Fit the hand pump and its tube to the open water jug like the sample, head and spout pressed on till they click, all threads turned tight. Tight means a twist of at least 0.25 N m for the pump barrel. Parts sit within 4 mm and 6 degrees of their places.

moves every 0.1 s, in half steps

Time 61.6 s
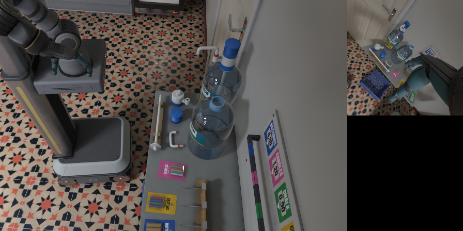C554 R434643389500600500600500508081t513490603i518589604m503590605e378618452

R502500501
B501497499
B502488498
R503500497 B503475495
B505462493
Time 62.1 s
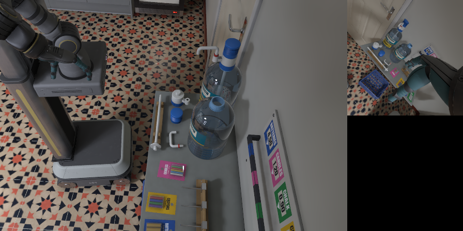C554 R434643382501600499600499507081t513490603i518589604m503590605e378618448

B507452490
B508444489
B509438487
B509434487
B509434487
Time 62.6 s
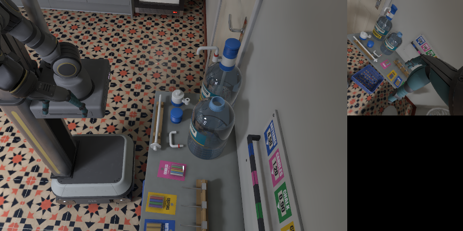C554 R437643353501600500600499504081t513490603i518589604m503590605e384618419

B509435487
B509440488
B508446489
B506456491
B505466493
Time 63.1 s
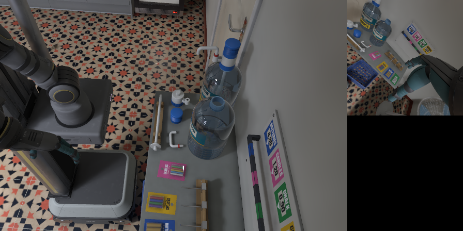C554 R439643319500600500600500499081t513490603i518589604m503590605e388618390

B503478496
hold
hold
hold
hold
